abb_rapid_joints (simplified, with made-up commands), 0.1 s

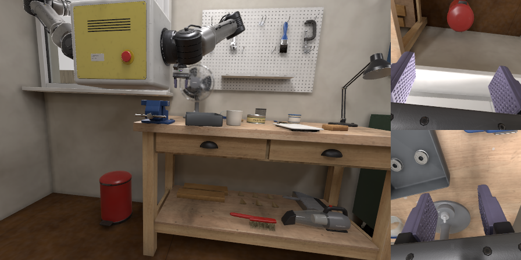R joints 125 29 -120 118 -67 67 -112, 428 -100 1099, 0 0 -100, -15 99 0, 53. L joints -11 128 29 97 129 -98 23, 416 417 1325, 0 0 -100, 0 100 0, 94. Torso joints 347. Base. Camera -631 -401 998, 97 18 -15, 19 -98 4
T_ROB_R: MoveAbsJ [125.4,28.5,-120.4,118.3,-66.9,66.6,-112.3], v10, fine, tool0;
T_ROB_R: g_MoveTo 52.9;
T_ROB_L: MoveAbsJ [-11.0,127.5,29.1,97.3,128.8,-97.7,23.5], v10, fine, tool0;
T_ROB_L: g_MoveTo 94.0;
Set_torso [346.5];
Set_base [0.0,0.0,0.0];

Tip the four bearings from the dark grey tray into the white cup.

T_ROB_R: MoveAbsJ [122.9,30.9,-124.5,124.1,-73.7,62.2,-110.3], v400, fine, tool0;
T_ROB_R: g_MoveTo 50.5;
Set_base [0.0,0.1,0.0];
